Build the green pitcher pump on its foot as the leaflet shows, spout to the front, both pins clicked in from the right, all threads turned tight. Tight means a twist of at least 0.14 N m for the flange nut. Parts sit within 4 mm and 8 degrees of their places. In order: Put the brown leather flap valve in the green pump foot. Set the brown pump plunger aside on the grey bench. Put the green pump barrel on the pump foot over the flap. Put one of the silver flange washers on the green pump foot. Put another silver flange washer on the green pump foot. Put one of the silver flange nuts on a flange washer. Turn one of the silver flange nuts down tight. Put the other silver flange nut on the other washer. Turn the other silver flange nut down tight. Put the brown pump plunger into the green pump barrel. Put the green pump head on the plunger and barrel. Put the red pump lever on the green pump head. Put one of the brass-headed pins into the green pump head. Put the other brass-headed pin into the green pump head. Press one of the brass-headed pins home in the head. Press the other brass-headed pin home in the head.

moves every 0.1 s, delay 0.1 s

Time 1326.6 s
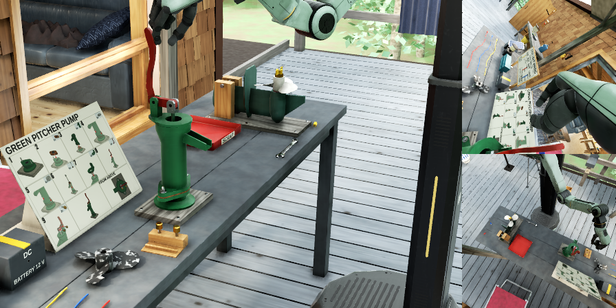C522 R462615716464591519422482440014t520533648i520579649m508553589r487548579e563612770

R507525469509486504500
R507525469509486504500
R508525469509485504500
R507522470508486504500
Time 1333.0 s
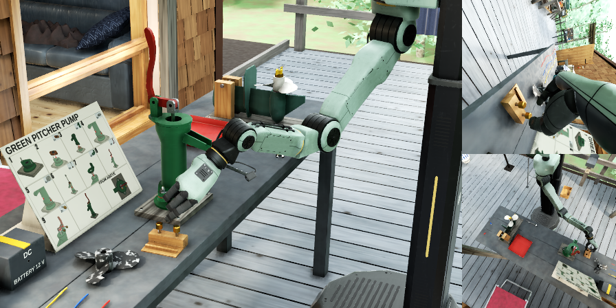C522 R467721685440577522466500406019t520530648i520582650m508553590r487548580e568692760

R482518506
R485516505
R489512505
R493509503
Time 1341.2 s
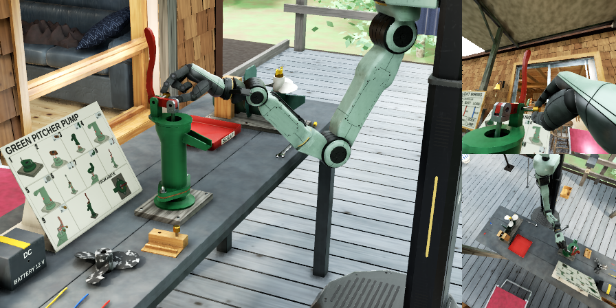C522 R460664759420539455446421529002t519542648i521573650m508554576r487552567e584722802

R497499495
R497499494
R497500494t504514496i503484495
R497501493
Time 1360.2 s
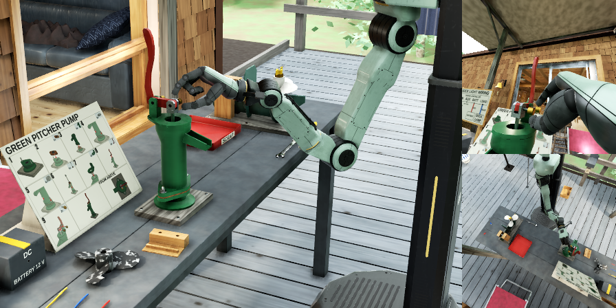C522 R470664753420541457445420525018t520530648i520582650m508552586r487549576e590724800

R504482483517496498500t500488500i500511500m499501502
R501485484518495498500t500488501i500511500m500501502
R500487488517495498500t500488500i500511500r500500501
R499488490517495498500t500493500i500508500m500500501
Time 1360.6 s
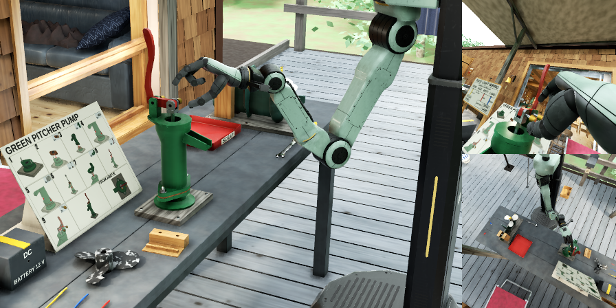C522 R472657748423553464443418503039t519516649i519595650m508553589r487548579e582720796

R497490490517495498500
R496492491517496498500
R496493493517496498500
R496493495517495498500
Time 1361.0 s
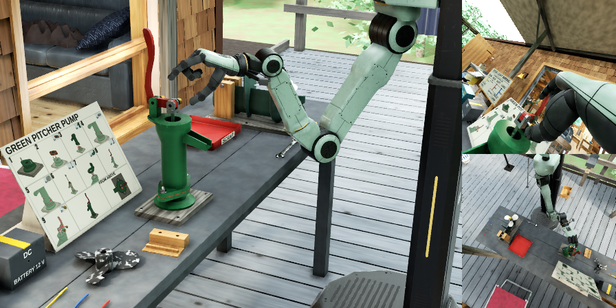C522 R471653744426563475442422477050t519509649i519603650m508553590r487548580e573713791

R495494496518495498500
R494495496518496498500
R494496495517496498500
R495497496517495498500
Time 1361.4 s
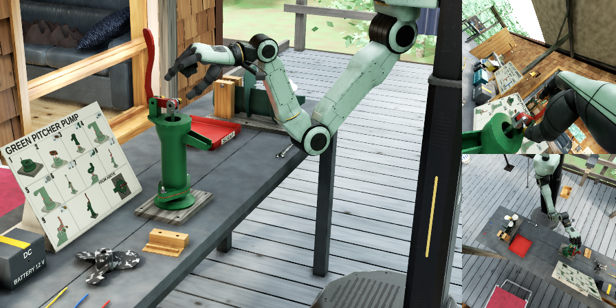C522 R469651743429570489442433453050t519509649i519603650m508553590r487548580e564705787

R495497497517495498500
R494497497517496498500
R494498497517496498500
R494499498517496498500
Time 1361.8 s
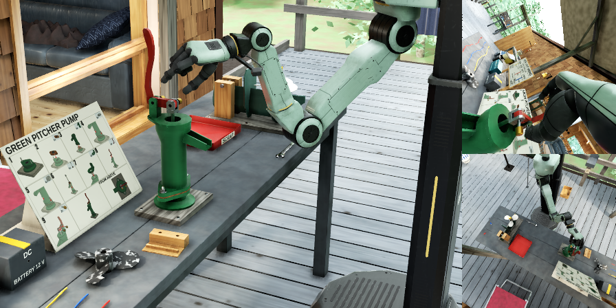C522 R467650742431572503445450433050t519509649i519603650m508553590r487548580e558697782

R494500498517496498500
R495501498517495498500
R495501498517495499500
R496502497517496499500
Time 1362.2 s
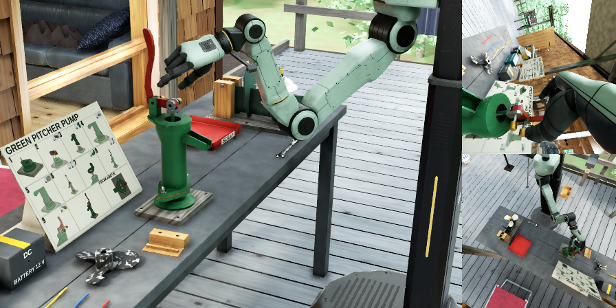C522 R464650741432571518449472419050t519509649i519603650m508553590r487548580e553689778

R497504497517496499500
R497506498518495499500
R497508498518495498500
R498509497517496498500
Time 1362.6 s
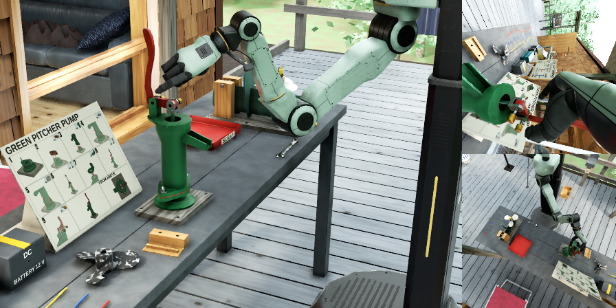C522 R462652741431565532455496411050t519509649i519603650m508553590r487548580e552685774

R500512498516496499500
R501515499514496499500
R497515502509498499500
R493512505504499500500
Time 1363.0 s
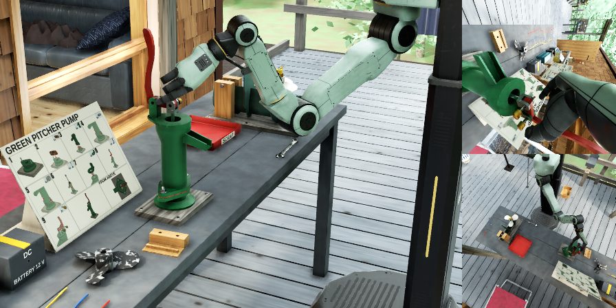C522 R462657740430557543461519410050t519509649i519603650m508553590r487548580e554684771

R494507505
R498502502
hold
hold
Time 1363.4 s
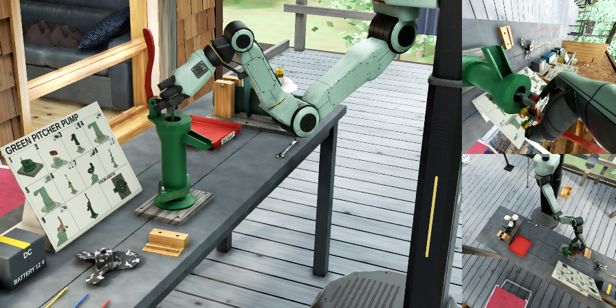C522 R460661742430556544462523410050t519509649i519603650m508553590r487548580e554685772

hold
hold
hold
R496501504499501497500
R491503507498502494500
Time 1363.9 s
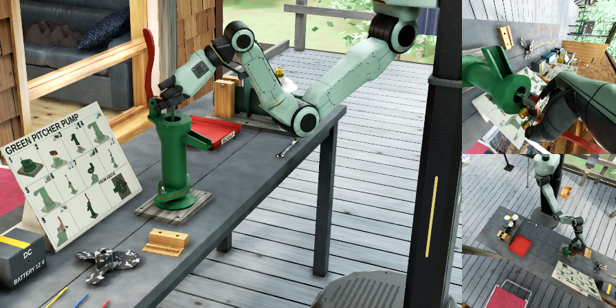C522 R460661742430556544462522410050t519509649i519603650m508553590r487548580e554685772

R488505509497502494500
R488507510498502495500
R491508508499501497500
R493506506
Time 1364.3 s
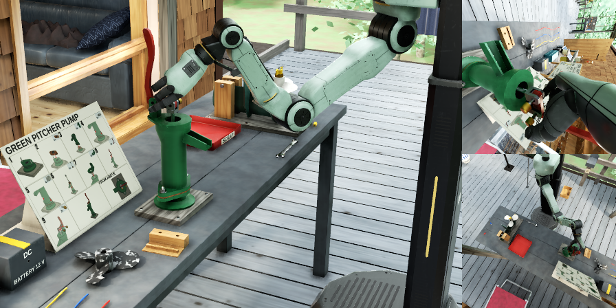C522 R455663745436563544461523411050t519509649i519603650m508553590r487548580e550681775

R496504503
hold
hold
hold
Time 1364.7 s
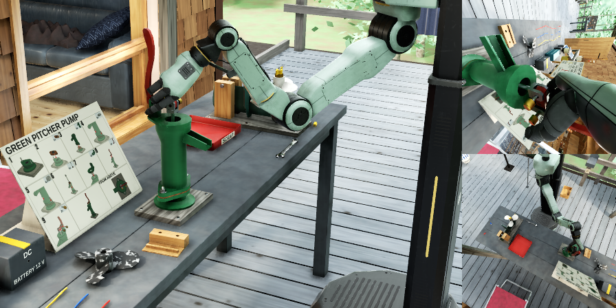C522 R453665747437563544461523411050t519509649i519603650m508553590r487548580e549682776

hold
Rt500503500i500499500
Rt500507500i500496500
hold
Rt500505500i500496500
Rt500499500i500496500
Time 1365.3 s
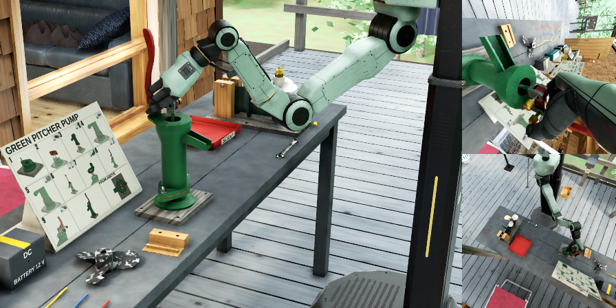C522 R453665747437563544461523411043t519514649i519600650m508553590r487548580e549682776

Ri500496500
Ri500495500
Ri500495500
Ri500495500
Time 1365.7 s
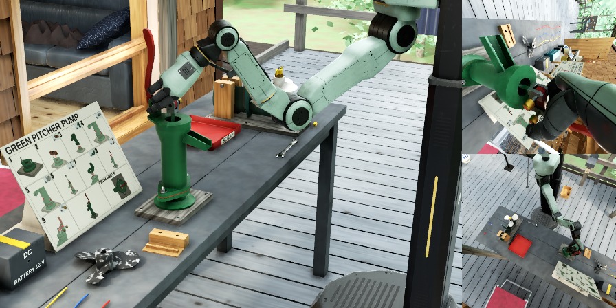C522 R453665747437563544461523411041t519513649i520595650m508553590r487548580e549682776

Ri500494500
Ri500494500
Rt500504500i500496499
Rt501515499i502487498m500500497r500500498
Rt502527496i504475494m500500496r500500496
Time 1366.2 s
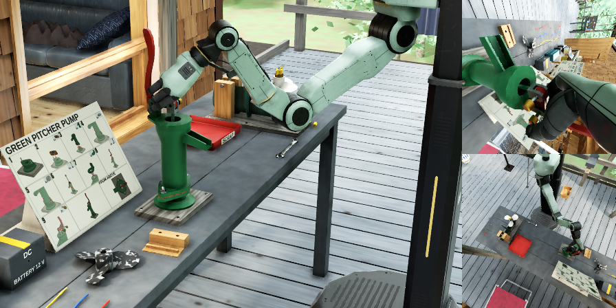C522 R453665746437563544461523411039t519513649i519590650m508553590r487548580e549682776

Rt503533493i505467490
Ri504473491m500500496r500500496
Rt501530492i504468490m500500496r500500497
Rm500500496r500500497
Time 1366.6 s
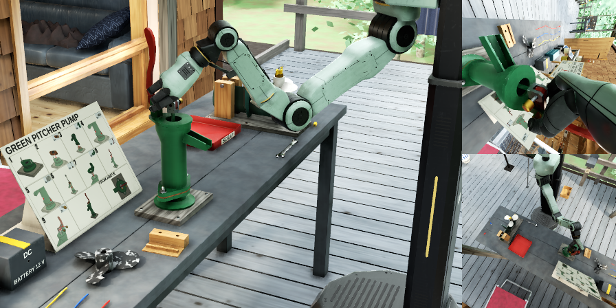C522 R453665746437563544461523411022t521526648i521583649m508553585r487548576e549682776

Rm500500496r500501497
Rm500500496r500501497
Rr500501497
Ri506468489m500501497r500501497
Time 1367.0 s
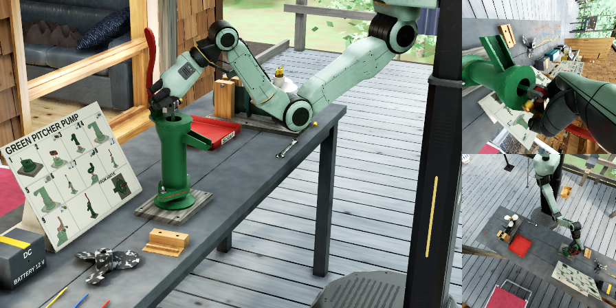C522 R453665746437563544461523411022t521526648i520582650m508553580r487549571e549682776

hold
Rt501529492m500501498r500501498
Rt500529492r500502499
hold
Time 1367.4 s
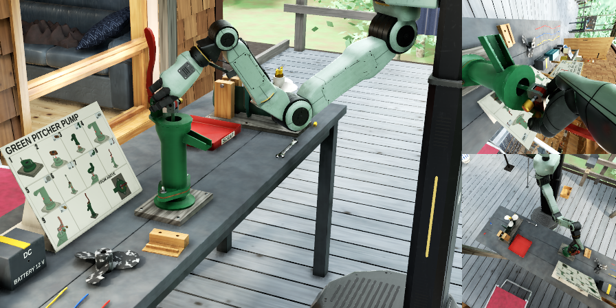C522 R453665747436563544460522411022t522526648i522583650m508554576r487552568e549682776

hold
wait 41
Rt500523494i502474491
Rt499509499i500490498
Rt500499500i501500500
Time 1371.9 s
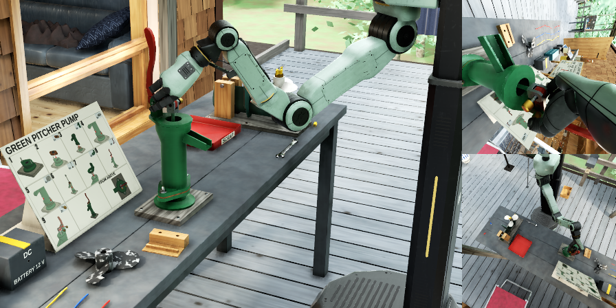C522 R453665747436563544460522411023t522526648i522583650m508554576r487552568e549682776

Ri501501500
hold
Rt500499500i501500500
Rt500497500i501501500
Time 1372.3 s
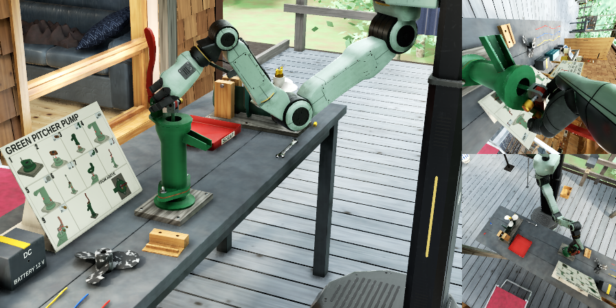C522 R453665747437563544461523411026t522525648i522586650m508554576r487552568e549682776

Rt499493500i500506500m500499503r500499503
Rt499491500i498511499m500499508r500498506
Rt499490501i498513500m500498509r500499506
Rt499490500i498511500m500499508r500499506
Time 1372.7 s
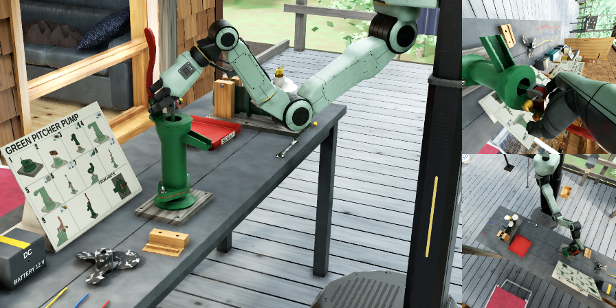C522 R453665747437563544461523411037t521517648i521594650m508553581r487550572e549682776

Rt499492500i499508500m500500506r500499505
Ri499504500r500498505
hold
hold
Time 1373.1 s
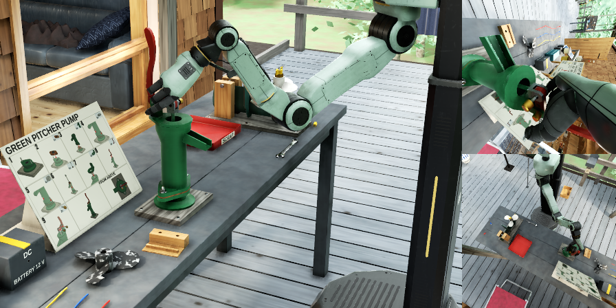C522 R453665747437563544461523411051t520508649i520604650m508552589r487549579e549682776

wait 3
Rm500500501
hold
hold
R506498497
R513496494
R519497491501500501500
R523499491
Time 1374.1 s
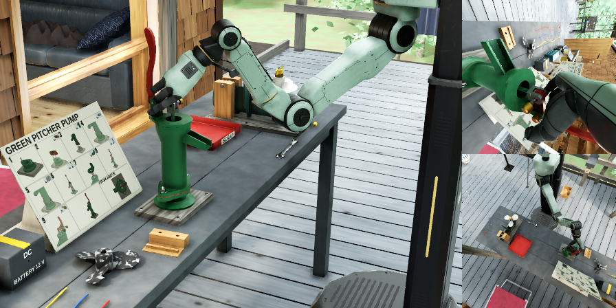C522 R456664745436563544461523411051t520508648i520604650m508552590r487548579e550682775

R522500491501500501500
R518500493
R510502496501500500500
R504503500
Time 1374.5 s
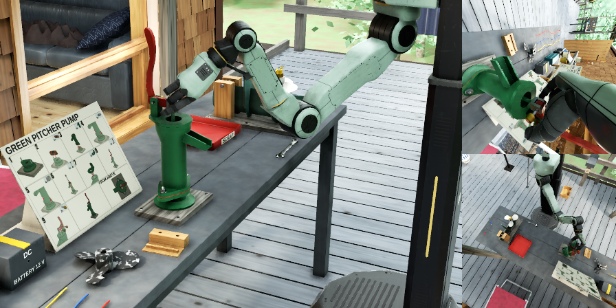C522 R465664741435562545461523411051t520508648i520604650m508552590r487548579e555686771

R501502501
hold
hold
Rt500503500i500498500
Rt500506500i500495500
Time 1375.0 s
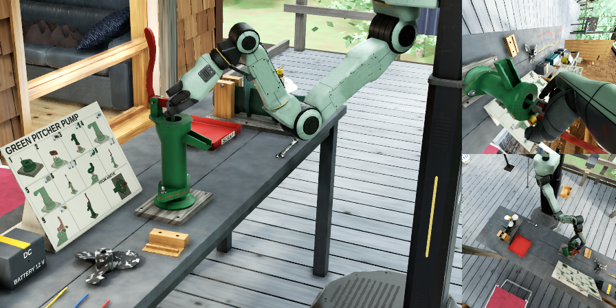C522 R466665741435561545461524411051t520508648i520604650m508552590r487548579e556687771

hold
Rt500505500i500495500
Rt500505500i500495500
Rt499500500i500495500
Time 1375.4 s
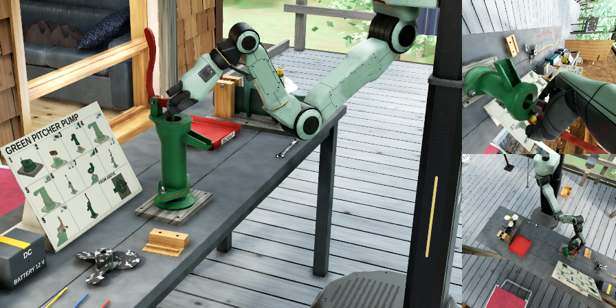C522 R466665741435561545461524411043t520513648i520599650m508552590r487548579e556687771

Rt500499500i500495500
Ri500495500
Ri500495500
R500500500i500495500
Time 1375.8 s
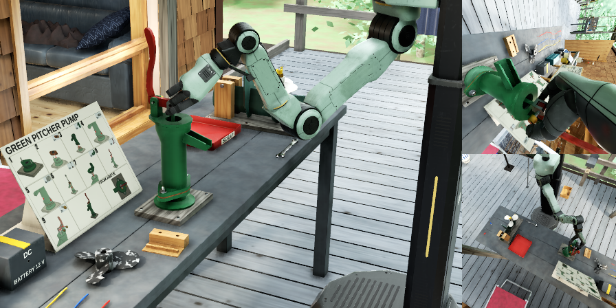C522 R466665741435561545461524411040t519513648i520593650m508552590r487548579e556687771

Rt500502500i500499500
Rt501511500i501492499m500500498r500500499
Rt501523498i502481496m500499496r500500497
Rt502533494i504469492r500500496
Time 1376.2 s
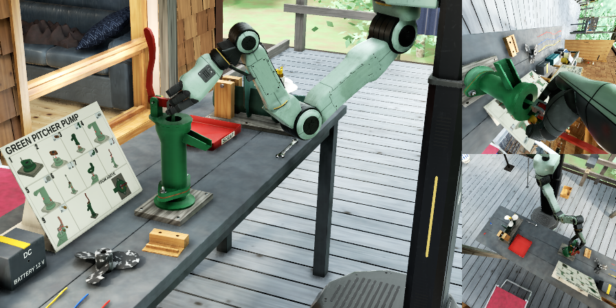C522 R466665741435561545461524411038t519514649i520590650m508552589r487548579e556687771

Rt503532493i505468491m500500496
Rt503529492i506466489m500500496r500500497
Rt502529492m500500496r500500497
Rm500500496r500500497
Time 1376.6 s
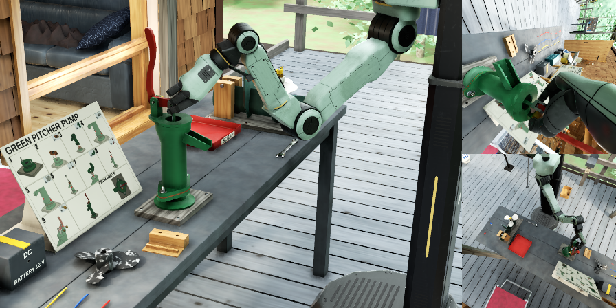C522 R466665741435561545461524411021t520527648i521584649m508552584r487548575e556687771

Rm500500496r500501497
Rm500500496r500501497
Rm500501497r500501497
Rm500501498r500501497
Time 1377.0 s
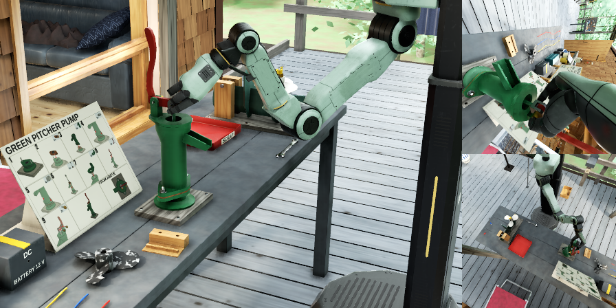C522 R466665741435561545461523411021t520527648i521584650m508552579r487549571e556687771

Rm500502498
Rr500501498
Rr500502499
hold
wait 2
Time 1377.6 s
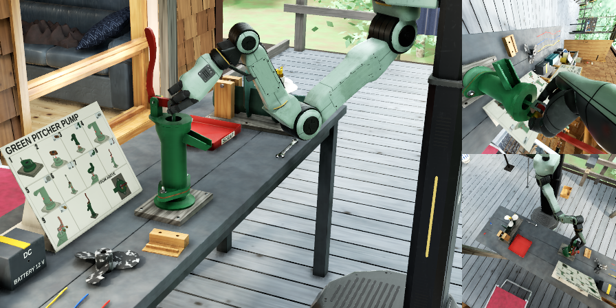C522 R466665741435561545461523411022t520527648i521584650m508554576r487552567e556687771

hold
hold
hold
hold
hold
hold
hold
hold
hold
hold
hold
hold
hold
hold
hold
hold
hold
Rt502528492
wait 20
R500500501500500500500
hold
R501500501
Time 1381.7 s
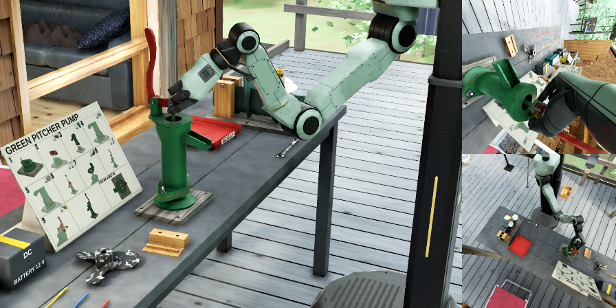C522 R466665741435562544461523411022t521527648i522584650m508554576r487552567e556687771

hold
R500500500500500500500
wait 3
Rt501520495i502476493
Rt500506499i500493499
Rt500499500i501500500
Ri501501500
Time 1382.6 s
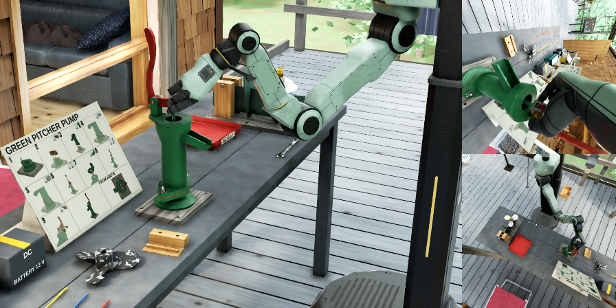C522 R466665741435562544461522411025t520525648i521585650m508554576r487552567e556687771

Rt501500500
Rt500499500i500500499
Rt500497500i500502500
Rt500492500i500508500m500499504r500498504
Rt500491500i499512500m500498508r500499506
Rt499494500i498509500m500498509r500499506
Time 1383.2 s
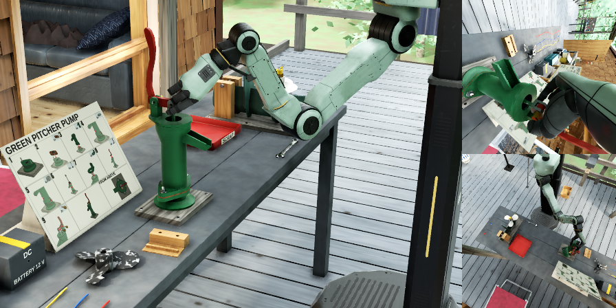C522 R466665741435562544461523411033t520520648i521591650m508553578r487551570e556687771

Ri498503500m500500507r500499506
Rm500501506r500498505
Rr500498505
hold
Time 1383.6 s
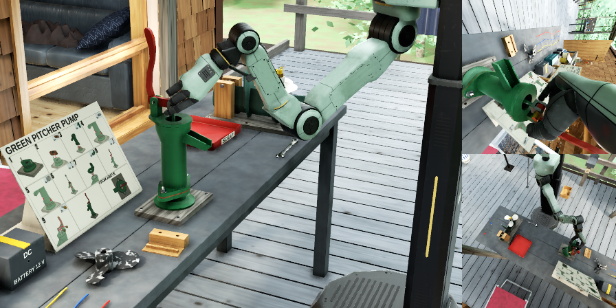C522 R466665741435562544461523411040t519515648i519597650m508552588r487549577e556687771

hold
R509492495501500499500
R518485489
R525481480501500500500
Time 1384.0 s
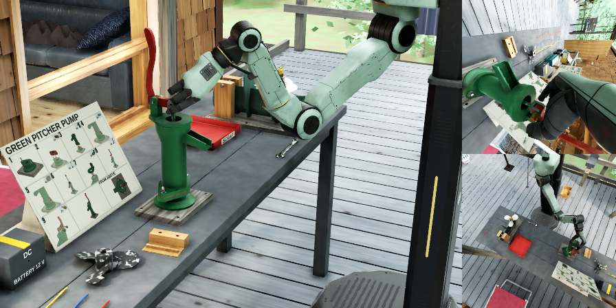C522 R470661739435562545461524411040t519515648i519597650m508553589r487548579e556685768

R528480475
R528480474
R527482476
R524485479
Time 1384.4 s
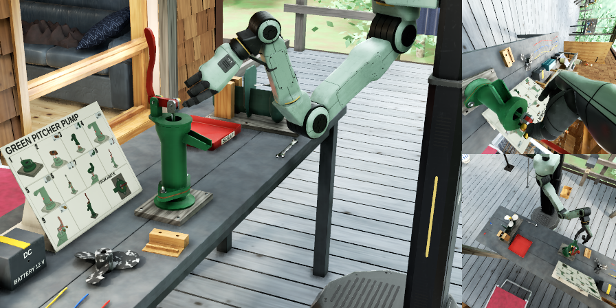C522 R482653728435561545461524411040t519515648i519596650m508553589r487548579e561681758

R520486482
R516489486
R512492489
R506496494
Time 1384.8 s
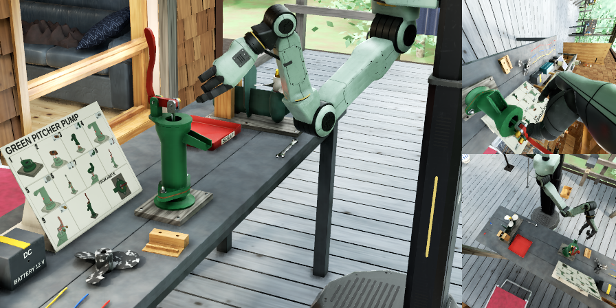C522 R490648722435561545461524411040t519515648i519596650m508553589r487548579e564678753

hold
hold
hold
hold
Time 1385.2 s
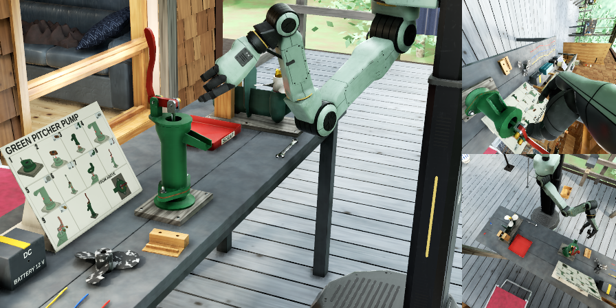C522 R490648721435561545461524411040t519515648i519596650m508553589r487548579e564677752

hold
hold
hold
hold
